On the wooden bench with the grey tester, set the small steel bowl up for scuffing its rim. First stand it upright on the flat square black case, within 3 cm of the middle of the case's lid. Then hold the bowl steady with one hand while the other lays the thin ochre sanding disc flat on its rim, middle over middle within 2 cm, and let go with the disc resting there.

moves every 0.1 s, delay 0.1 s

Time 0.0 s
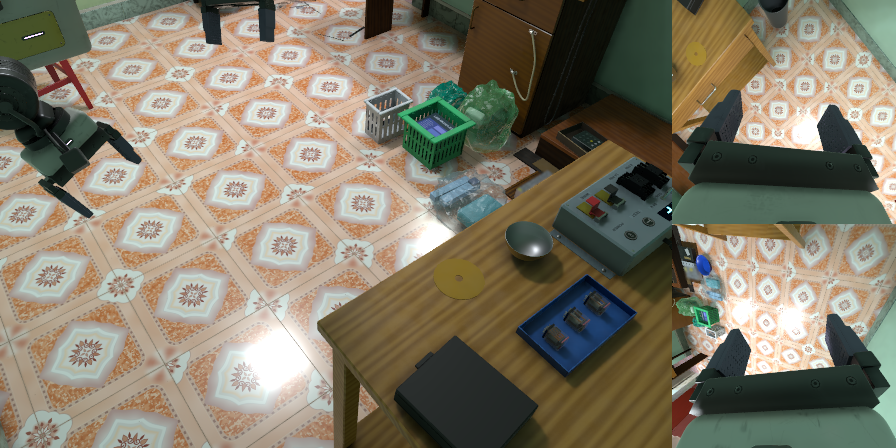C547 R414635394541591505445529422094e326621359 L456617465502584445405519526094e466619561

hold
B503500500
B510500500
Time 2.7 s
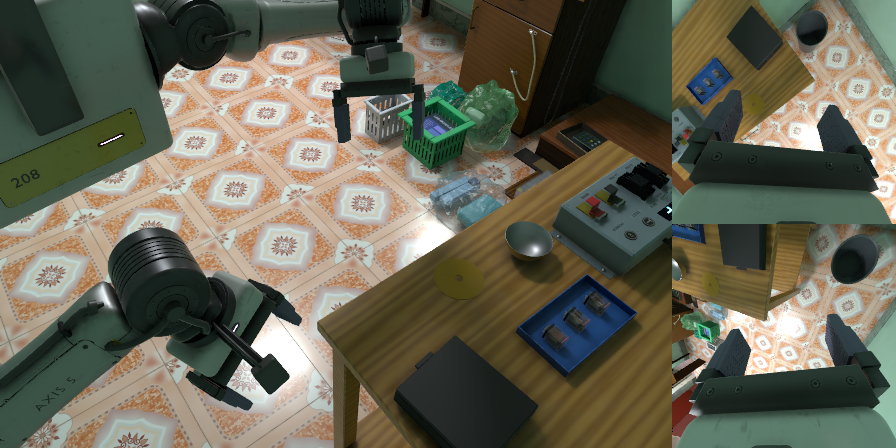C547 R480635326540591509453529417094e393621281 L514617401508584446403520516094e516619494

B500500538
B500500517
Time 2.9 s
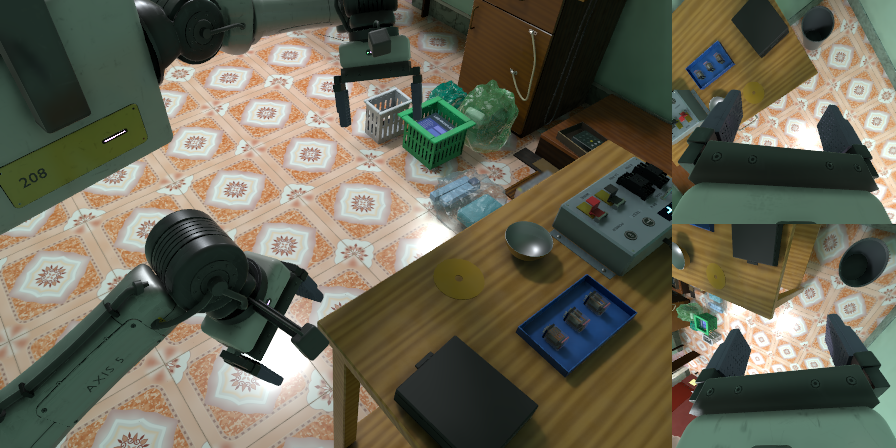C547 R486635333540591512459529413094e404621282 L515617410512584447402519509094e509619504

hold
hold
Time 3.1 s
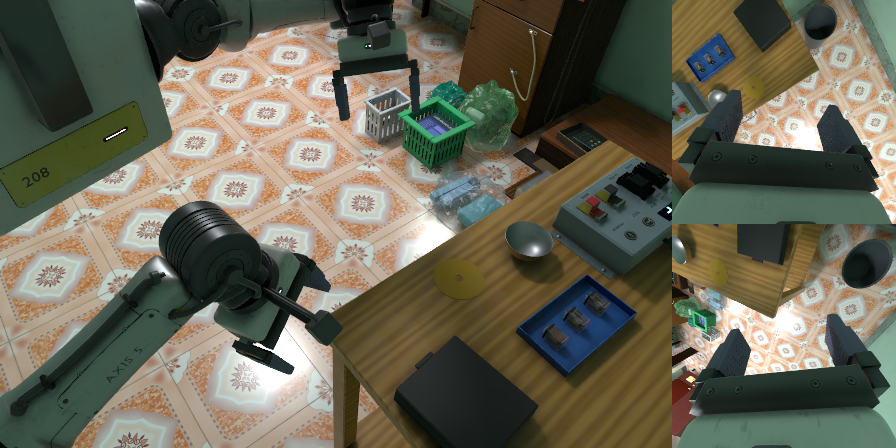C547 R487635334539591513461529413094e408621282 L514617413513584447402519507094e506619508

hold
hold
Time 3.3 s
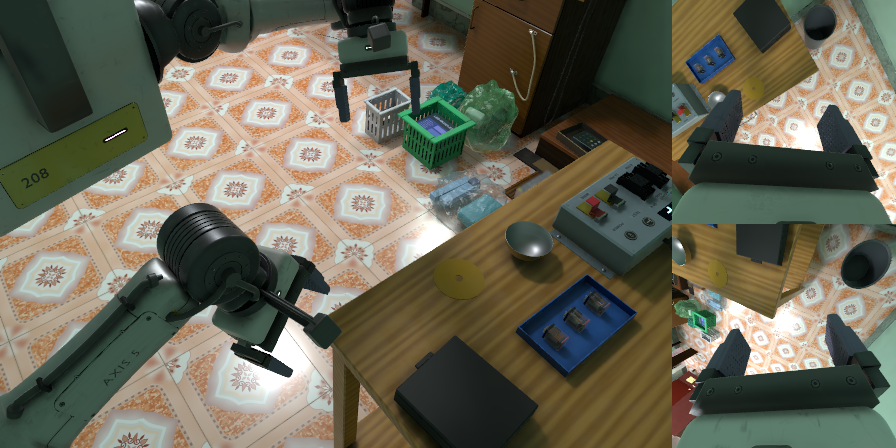C547 R487635333539591512460529413094e407621282 L515617412513584447402519507094e506619508

hold
hold
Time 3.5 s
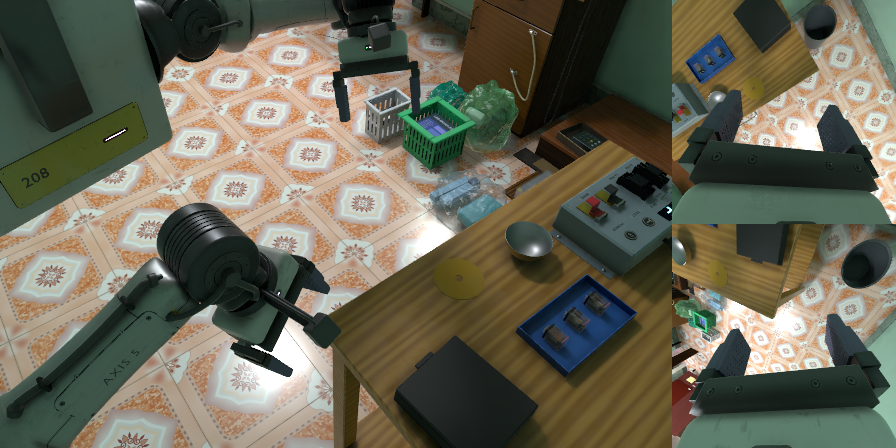C547 R487635334539591512460529413094e407621282 L515617412513584447402519507094e506619507

hold
Re498486495
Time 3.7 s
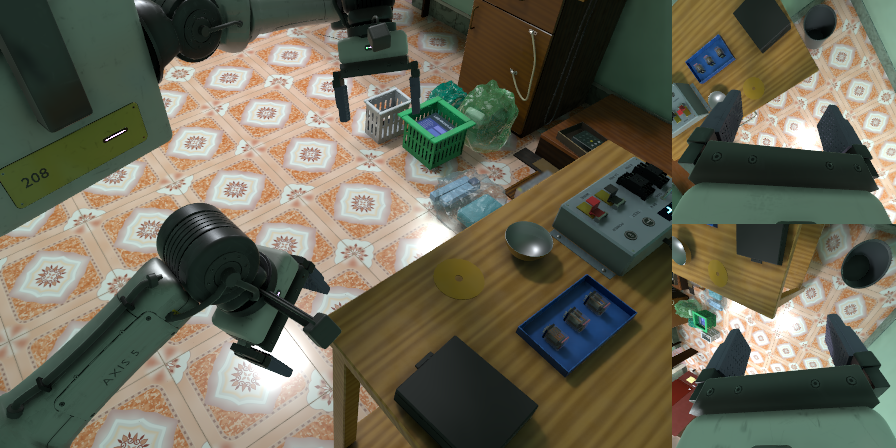C547 R487635334539591512460529413094e407621282 L515617412513584447402519507094e506619507

Re496470490
Re494461488
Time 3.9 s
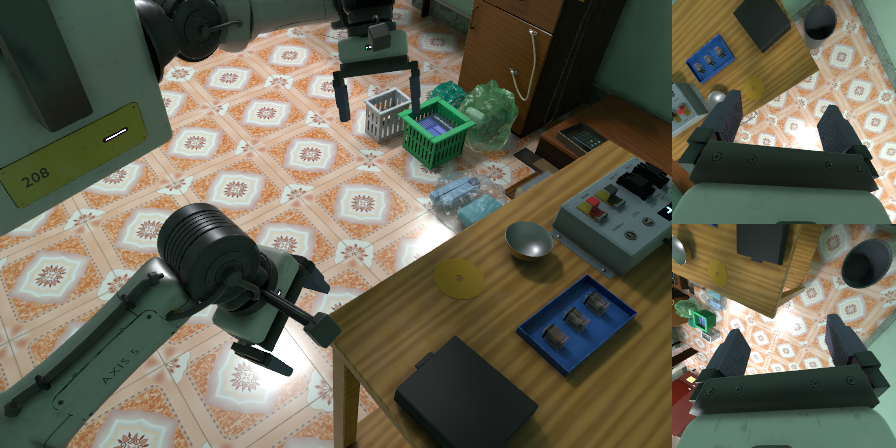C547 R487635334539591512460529413094e407619282 L515617412513584447402519507094e506619507

Re495462491
Re497460494
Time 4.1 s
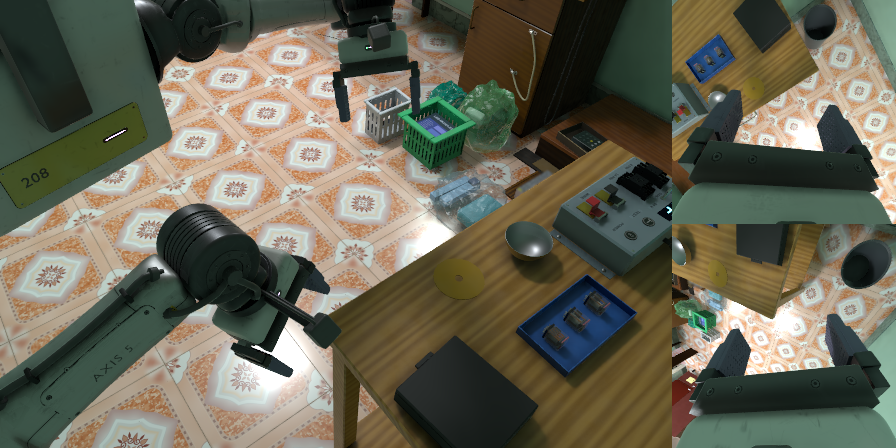C547 R487635334539591512460529413094e406611279 L515617412513584447402519507094e506619507

Re498461496
Re497460498
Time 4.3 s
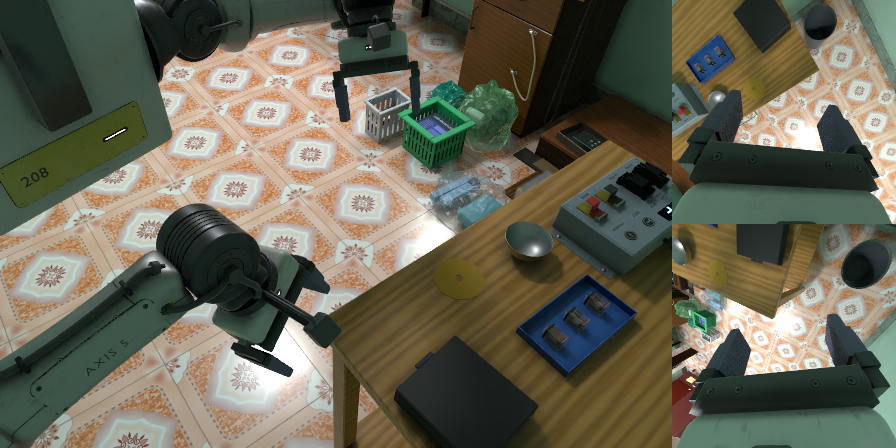C547 R487635334539591512460529413094e405603278 L515617412513584447402519507094e506619507

Re499461501
Re500472502
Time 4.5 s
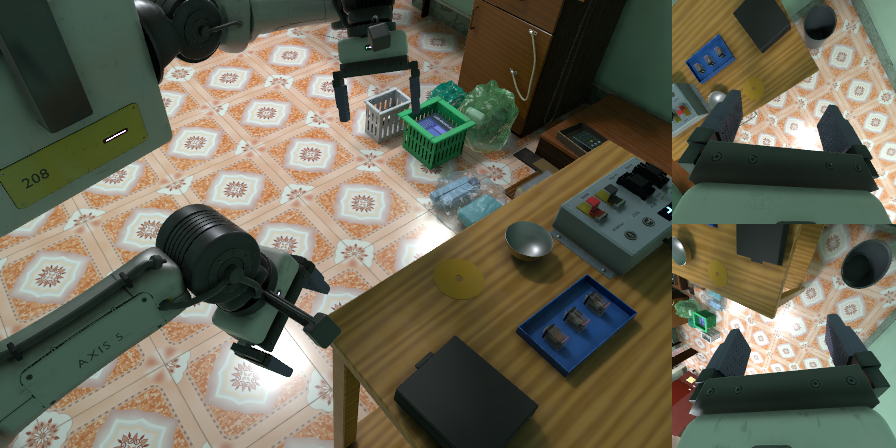C547 R487635334540591512460529413094e405595277 L515617412513584447402519507094e506619508

hold
hold
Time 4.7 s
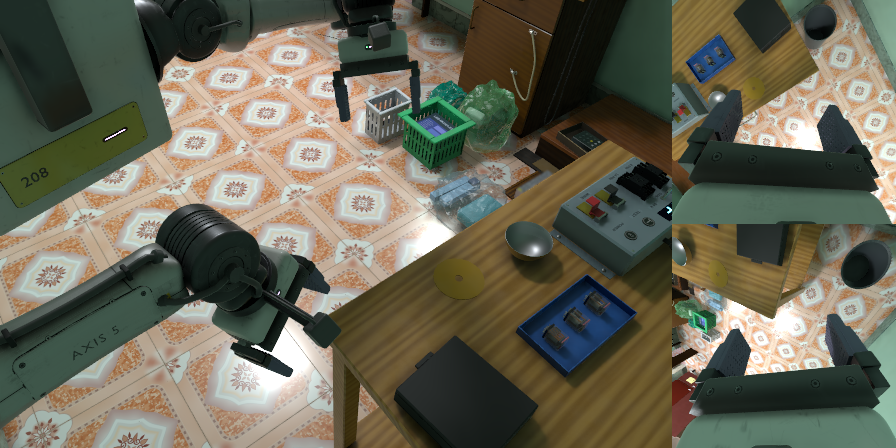C547 R487635334540591512460529413094e405589278 L515617412513584447402519507094e506619507

hold
hold
L507506502499497501460
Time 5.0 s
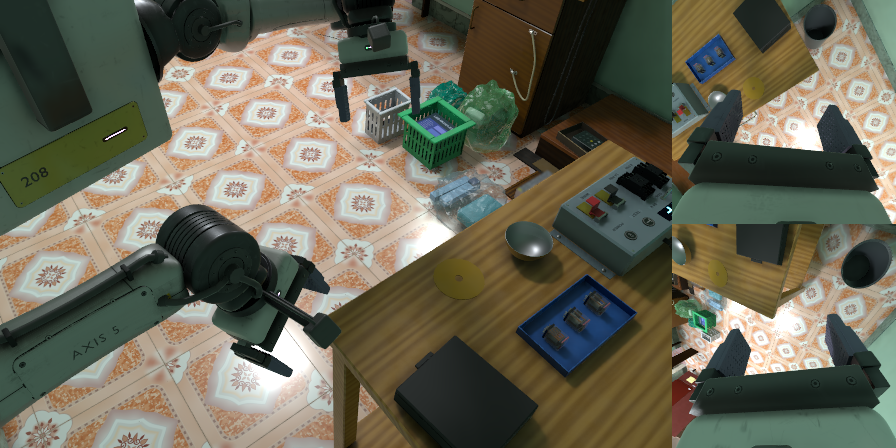C547 R487635334539591512460529413094e405588278 L515617412513584447402519507094e506619507

L515513505498494501460
L525523508496489502460
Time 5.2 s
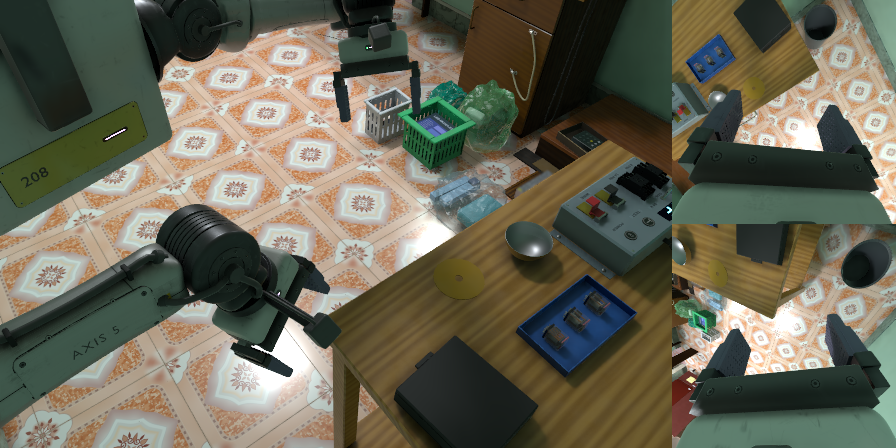C547 R487635334539591512460529413094e405588278 L516618412513584447402519506094e506620507

L534530511494485503460
L539535512493483503460
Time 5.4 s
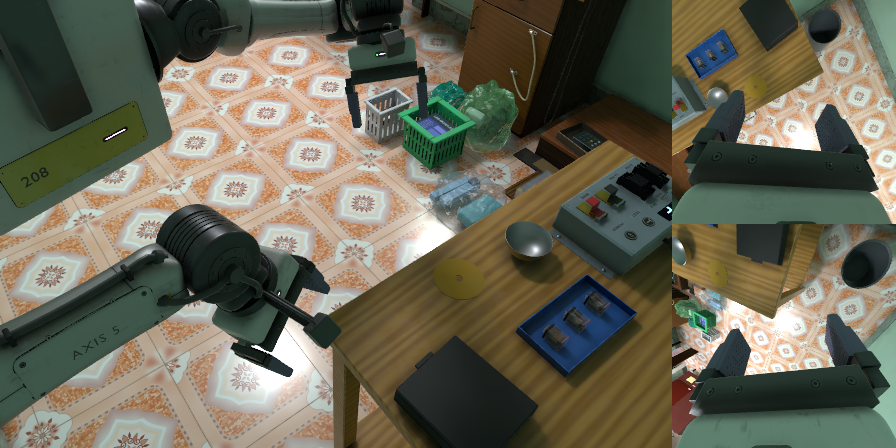C547 R487635334539591512460529413094e405588278 L520622414516582446402518499084e503628507

L541537513494482503460
L543538514494482503462
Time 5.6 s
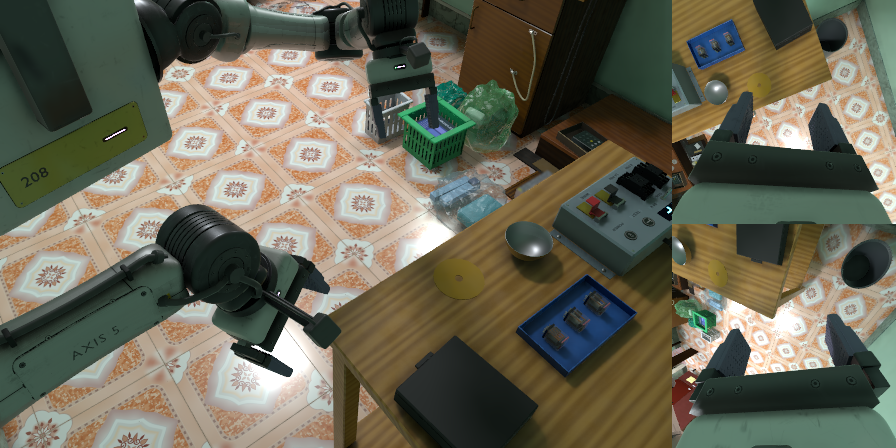C547 R487635334539591512460529413094e405588278 L528629416520580443402515487066e498638506

L543537514493482503500
L542537514493482503500
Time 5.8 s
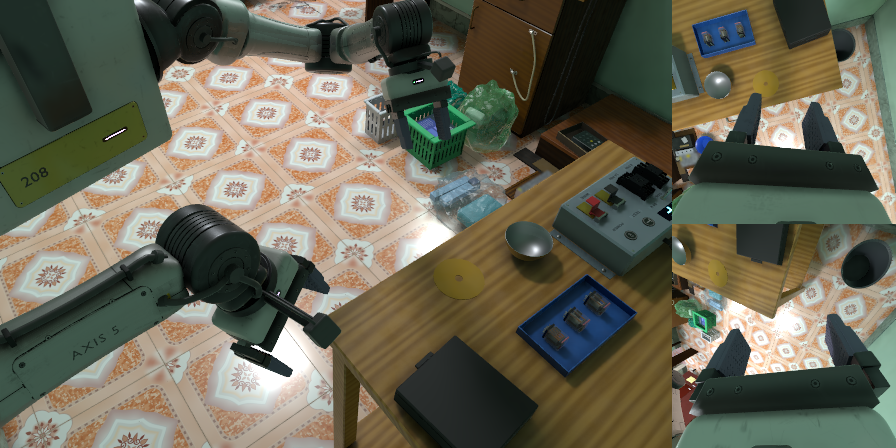C547 R487635334539591512460529413094e405588278 L537637419525578443404511474048e493645506

L543538514493482504500
L543538515494482504500
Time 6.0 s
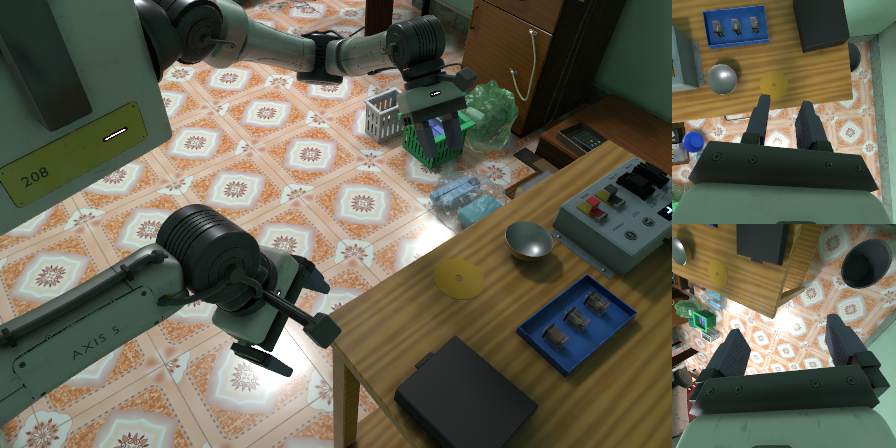C547 R487635334539591512460529413094e405588278 L545644422530576442408507461030e489650505

L543537515494481503500
L543536514493481503500
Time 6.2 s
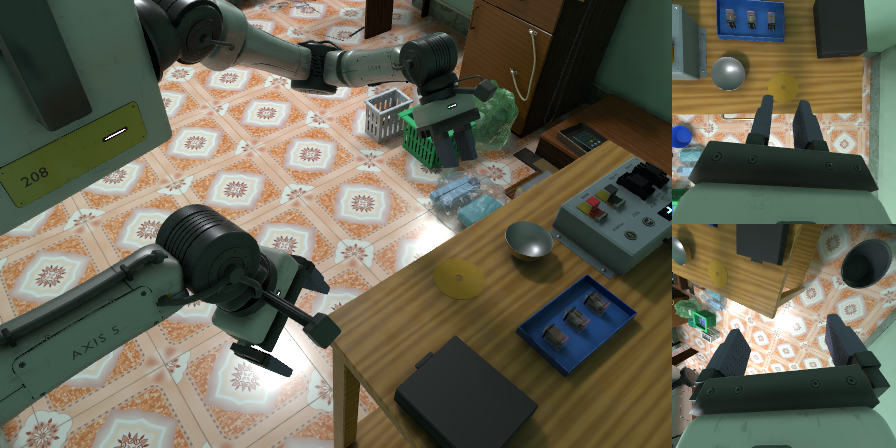C547 R487635334539591512460529413094e405588278 L554652425535574443413502450028e486655503

L543537514493482503500
L543537514493482503500
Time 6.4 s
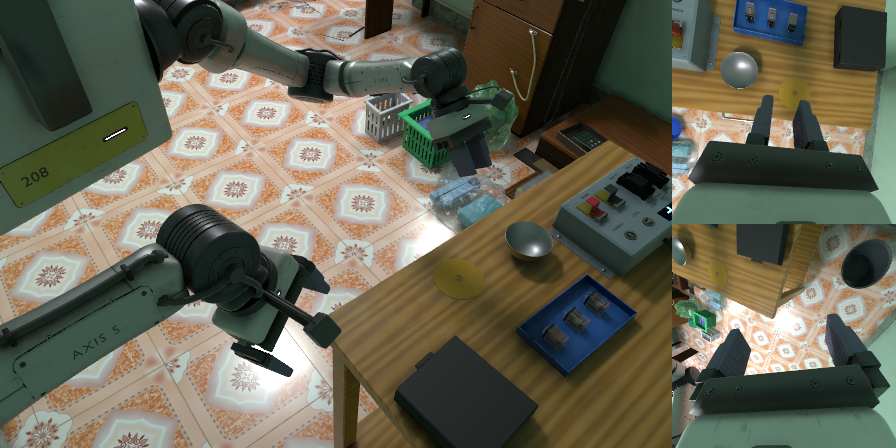C547 R487635334539591512460529413094e405588278 L563660428540573445421498439028e485658500

L542537514493481503500
L542536514493481503500
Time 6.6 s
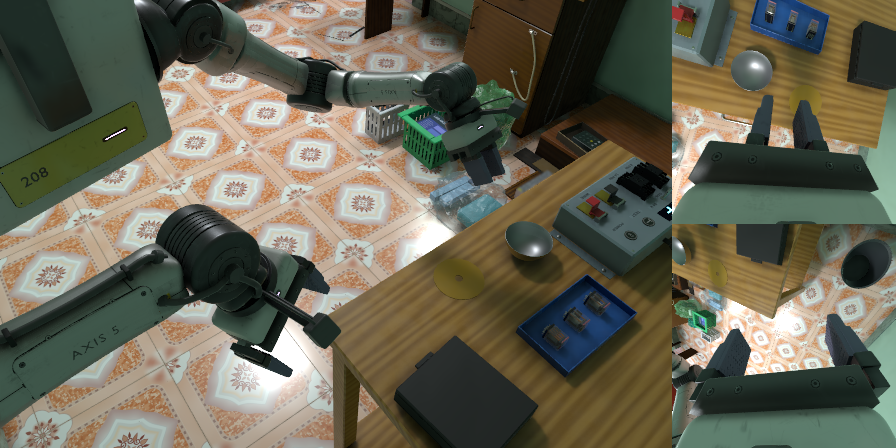C547 R487635334539591512460529413094e405588278 L571668431545571446429493430028e485661497

L542535514494482503500
L539533513494483503500
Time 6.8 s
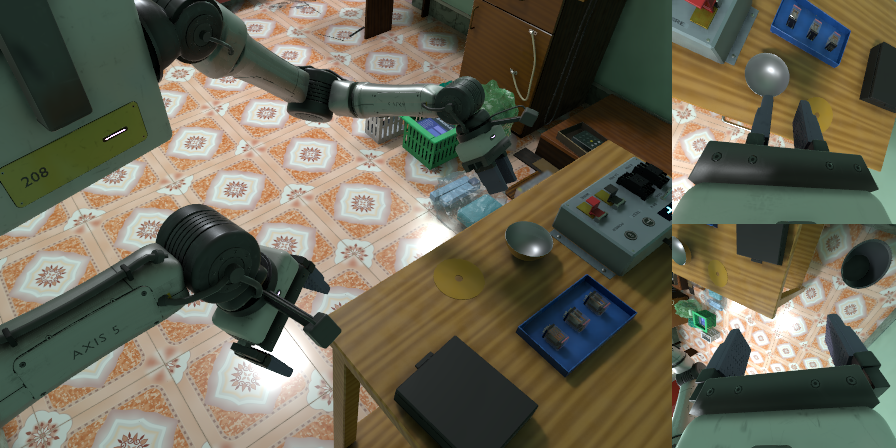C547 R487635334539591512460529413094e405588278 L580675434550570449439487422028e486664492

L535529512494484503500
L526521509495487502500e508507479
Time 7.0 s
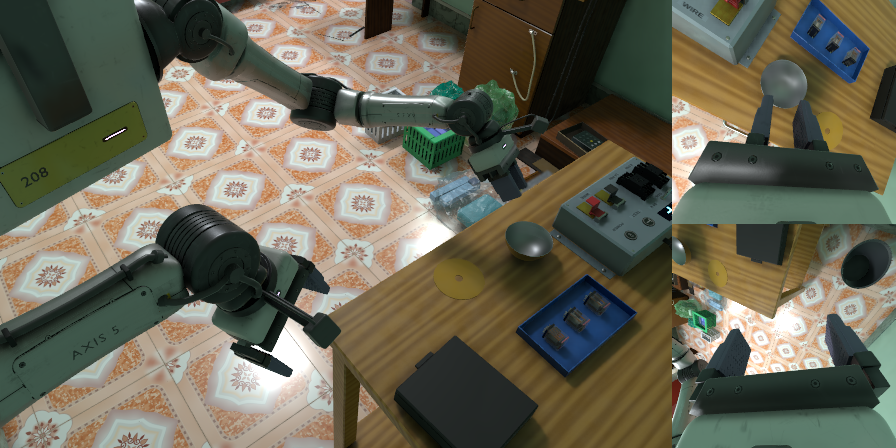C547 R487635334539591512460529413094e405588278 L588682436554569453449482416028e488666487

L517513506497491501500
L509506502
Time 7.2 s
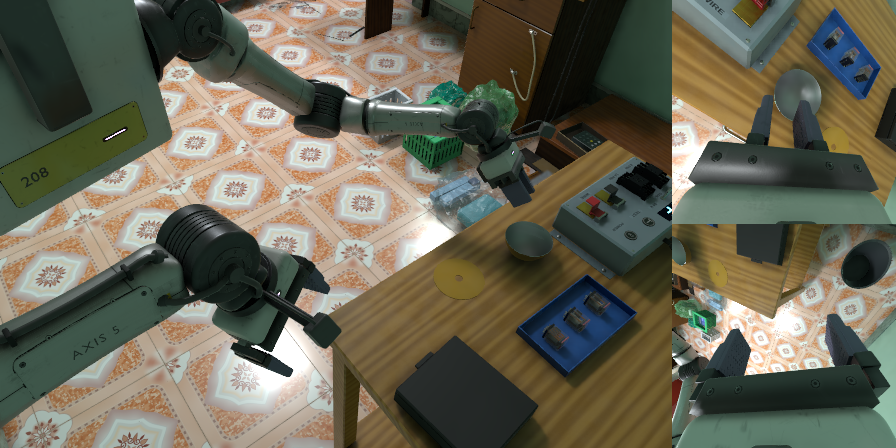C547 R487635334539591512460529413094e405588278 L593687439557569455458478412028e489667483

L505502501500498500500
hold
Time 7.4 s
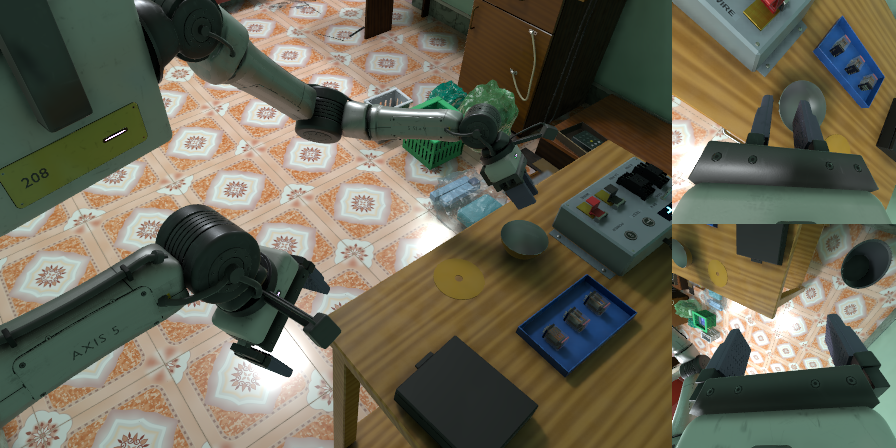C547 R487635334539591512460529413094e405588278 L595689439559568456461477411028e490667481

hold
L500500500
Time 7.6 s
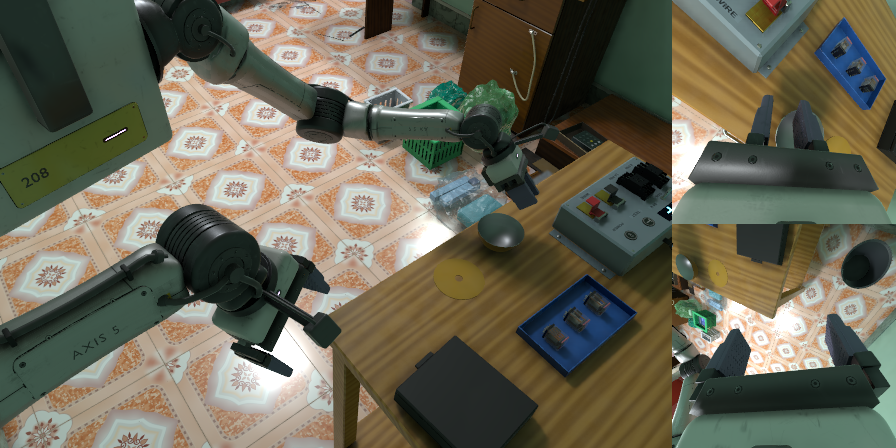C547 R487635334539591512460529413094e405588278 L596689439559568457462477411028e491667481

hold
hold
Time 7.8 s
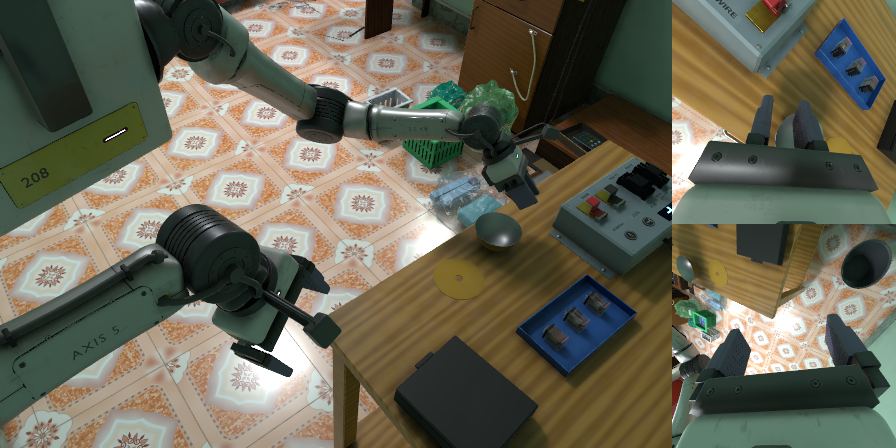C547 R487635334539591512460529413094e405588278 L596689439559568457462477411028e491667481

L493496503
L484494507
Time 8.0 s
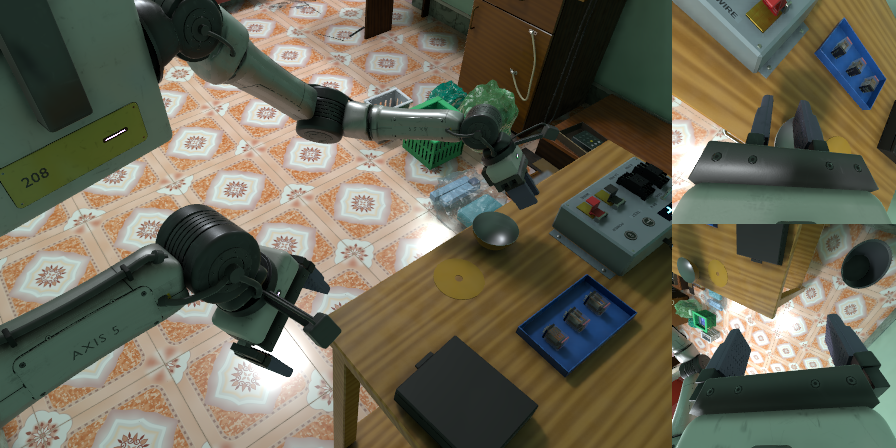C547 R487635334539591512460529413094e405588278 L596689439559568457462477411028e490667481

L472496513
L466500516
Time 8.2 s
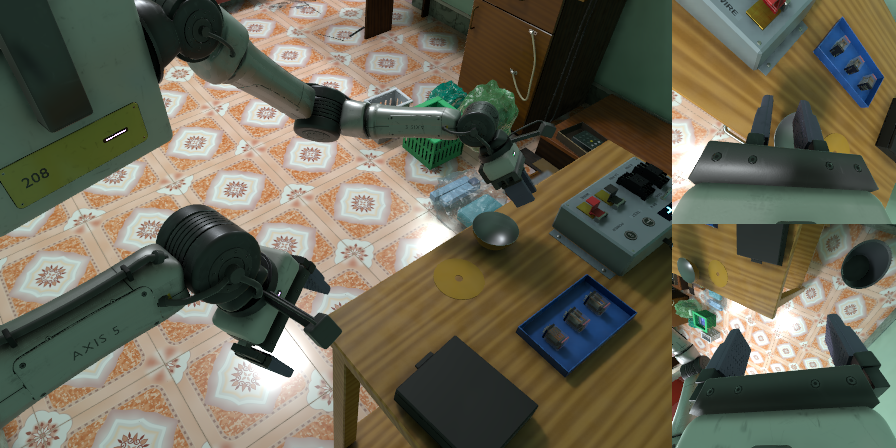C547 R487635334539591512460529413094e405588278 L593688440559568457462477411028e488668483

L471504514
L481505509
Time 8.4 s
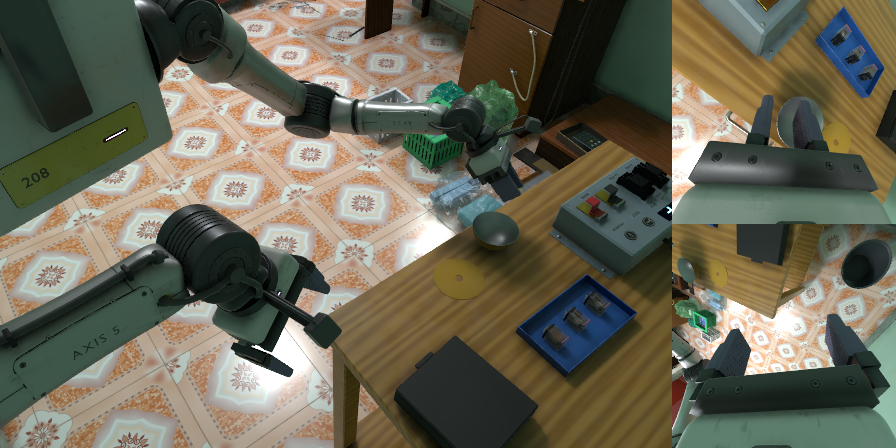C547 R487635334539591512460529413094e405588278 L586688444559568457462477410028e482669488

L491504504
L496502501
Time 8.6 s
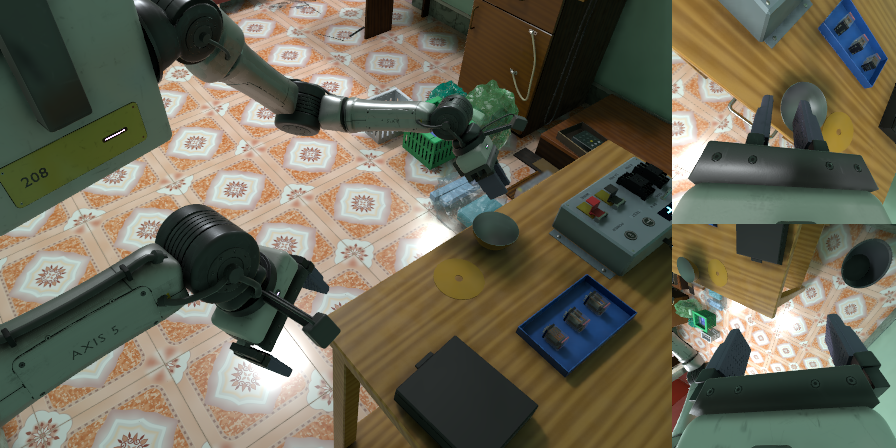C547 R487635334539591512460529413094e405588278 L582689446559568457462477410028e478670491

hold
hold
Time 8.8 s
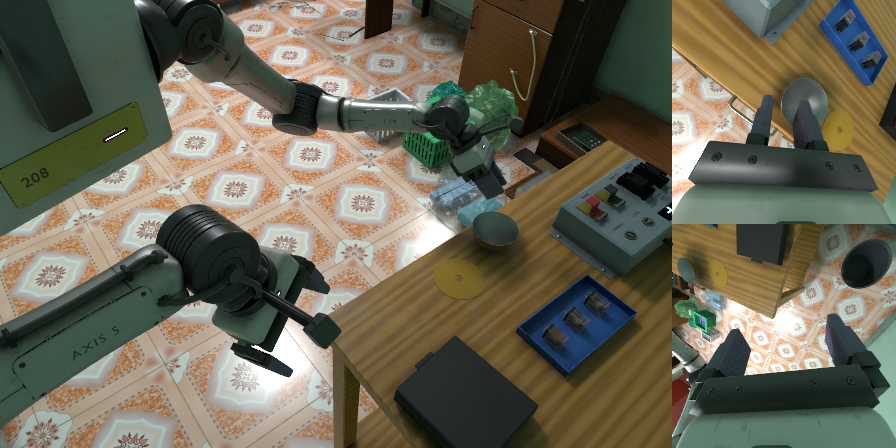C547 R487635334539591512460529413094e405588278 L581689446559568457462477411028e477671491

hold
L501506498
L503512495
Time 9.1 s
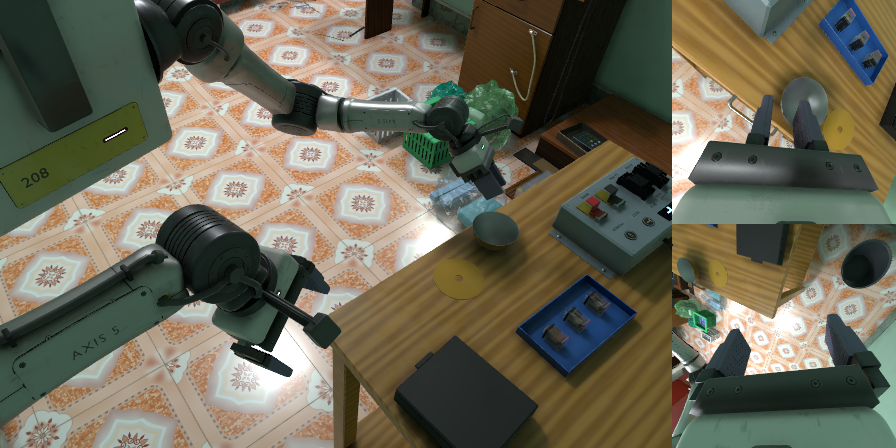C547 R487635334539591512460529413094e405588278 L581689446559568457462477411028e477671491

L504518491
L506519490
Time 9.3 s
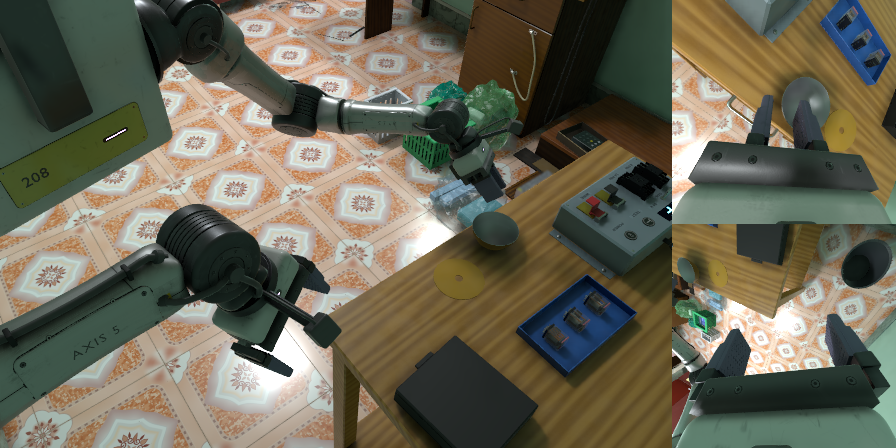C547 R487635334539591512460529413094e405588278 L581692445559568457462477411028e477671490

L508519490
L510515492
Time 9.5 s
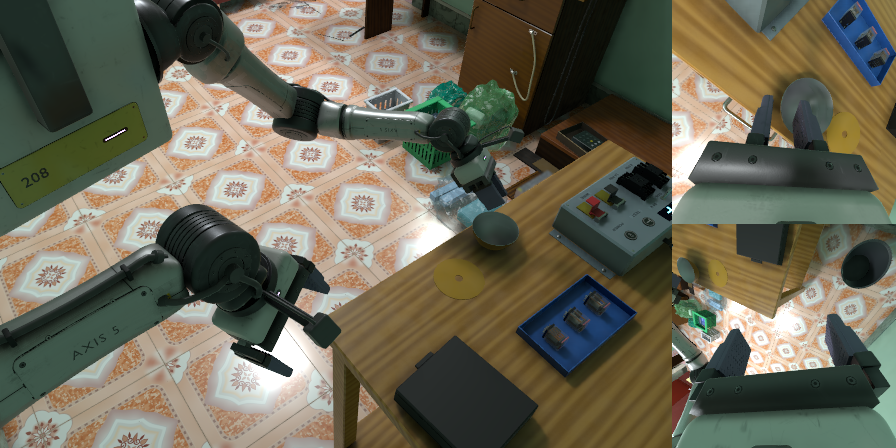C547 R487635334539591512460529413094e405588278 L582696443559568457462477411028e478672488

L510511493
L508509494
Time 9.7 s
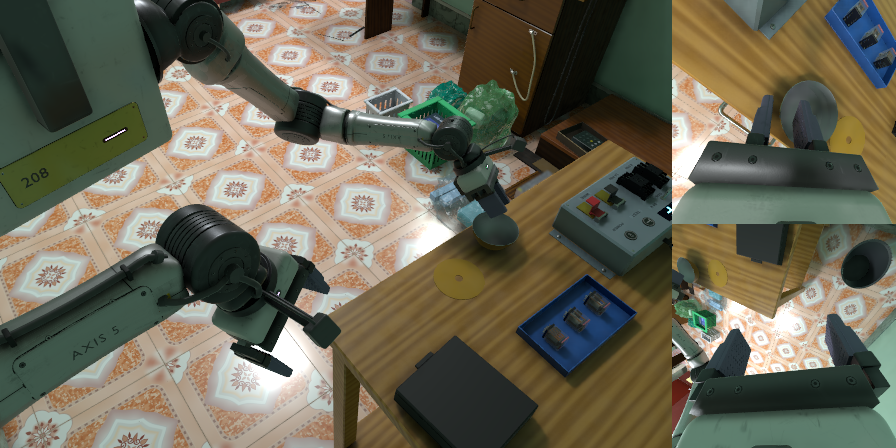C547 R487635334539591512460529413094e405588278 L584699441559568457462477411028e479672485

L504505497
L501502499
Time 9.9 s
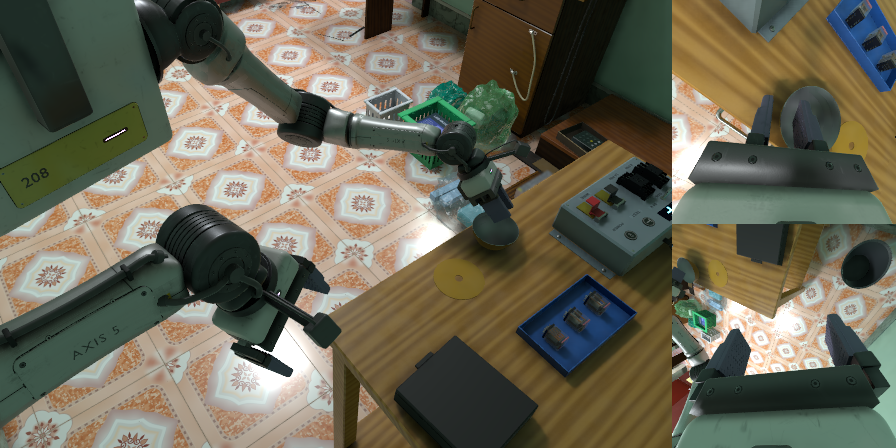C547 R487635334539591512460529413094e405588278 L586701440559568457462477411028e481673484

hold
L501500500500499500492
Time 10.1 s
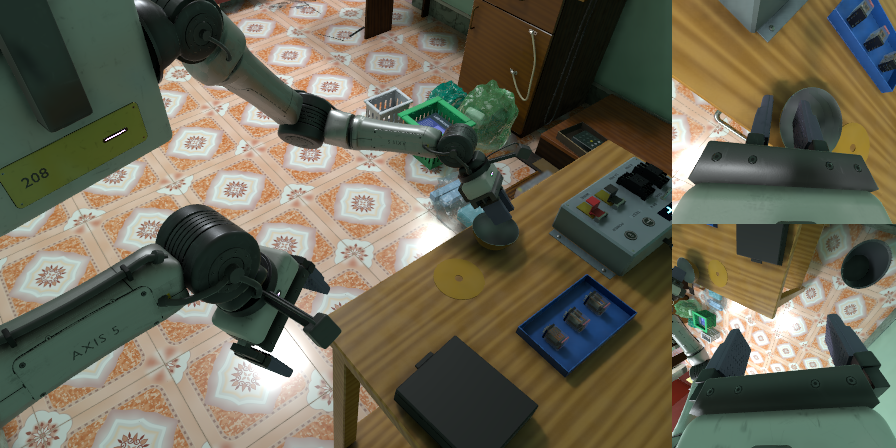C547 R487635334539591512460529413094e405588278 L586701440559568457462477411028e481673483

hold
L500500500
